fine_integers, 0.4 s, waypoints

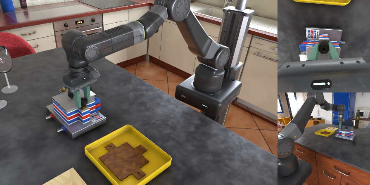R 727 -188 120, 0 0 -100, 100 1 0, 28. Base. Camera 1164 431 628, -66 -54 -53, -65 76 4
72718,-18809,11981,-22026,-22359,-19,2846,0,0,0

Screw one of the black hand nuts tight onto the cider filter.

72651,-18894,11982,-29824,-9781,-29,42,-11,-15,-2
